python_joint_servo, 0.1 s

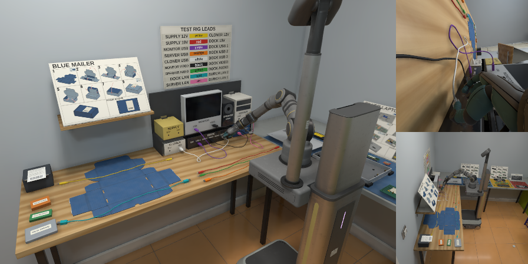R joints 34 67 29 74 -137 -42 20, 619 -4 34, 57 11 -82, -5 99 10, 14, tips 14 21 91, 14 58 92, 5 37 62. Torso joints 580. Base. Camera -637 930 753, 80 -45 -40, -50 -87 -1
arm.servo_j([0.597, 1.176, 0.503, 1.286, -2.397, -0.728, 0.349])
arm.gripper.move(0.014)
arm.move_thumb(0.014, 0.021, 0.091)
arm.move_index(0.014, 0.058, 0.092)
arm.move_middle(0.005, 0.037, 0.062)
torso.move(0.580)
base.move(0.000, 0.000, 0.000)

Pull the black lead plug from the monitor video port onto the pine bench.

arm.servo_j([0.678, 1.078, 0.535, 1.471, -2.362, -0.696, 0.281])
arm.move_thumb(0.015, 0.021, 0.091)
arm.move_middle(0.005, 0.037, 0.063)
